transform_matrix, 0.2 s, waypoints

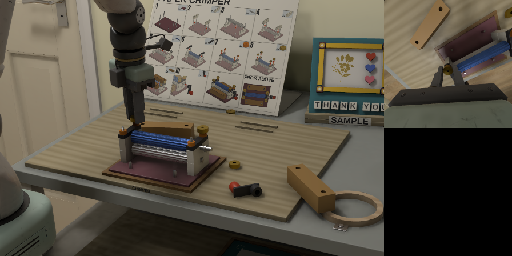R 420 -86 111, 0 0 -100, -42 -91 0, 23. Camera -659 -831 611, 81 45 -38, 47 -88 -5
matrix: 0.907 -0.421 0.005 0.420 -0.421 -0.907 0.001 -0.086 0.004 -0.003 -1.000 0.111; gripper: 0.023

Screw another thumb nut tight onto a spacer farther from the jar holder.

matrix: 0.638 -0.770 0.004 0.420 -0.770 -0.638 -0.001 -0.086 0.004 -0.003 -1.000 0.111; gripper: 0.017
